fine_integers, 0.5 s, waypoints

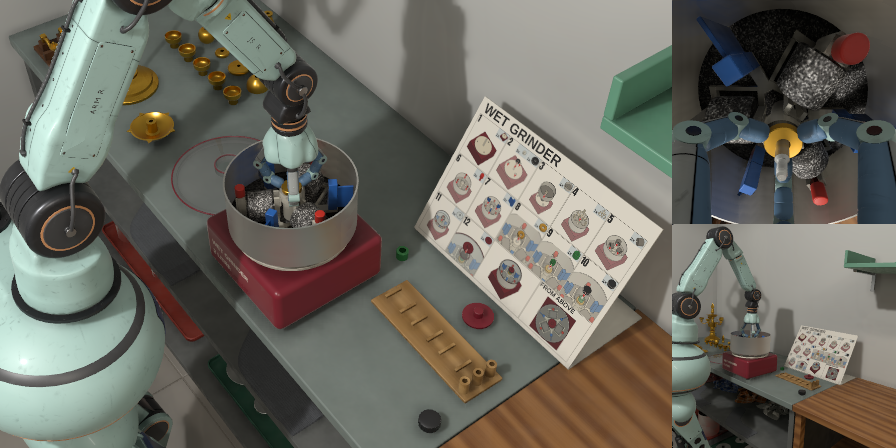R 391 -21 206, 0 0 -100, 49 -87 0, 30, tips 0 -24 131, 20 11 131, -20 11 131. Base. Camera -258 -1009 1365, 41 55 -73, 80 -60 0
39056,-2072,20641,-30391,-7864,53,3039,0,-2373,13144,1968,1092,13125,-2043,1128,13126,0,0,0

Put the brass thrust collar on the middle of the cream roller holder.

39054,-2075,20629,-30394,-7866,36,3354,0,-2594,13157,2157,1196,13136,-2236,1279,13136,-1,-38,0
